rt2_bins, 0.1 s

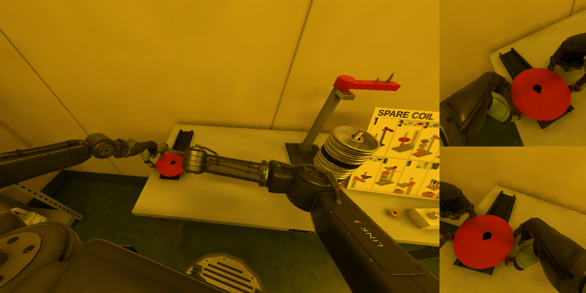R 420 267 17, -5 37 -93, 99 11 -1, 29, tips 13 16 124, 15 78 126, 6 43 74, -10 41 66, -22 40 59. L 404 395 17, 3 -36 -93, -100 -9 1, 31, tips 13 -15 125, 14 -78 126, 6 -43 74, -10 -40 66, -21 -39 59. Base. Head 17 45. Camera 98 28 514, 67 21 -71, 30 -95 0

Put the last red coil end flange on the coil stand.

0 128 128 128 128 128 128 179 128 128 128 128 128 128 128 128 128 128 128 128 128 128 128 128 128 128 128 128 128 179 128 127 127 128 128 128 128 128 128 128 128 128 128 128 128 128 128 128 128 128
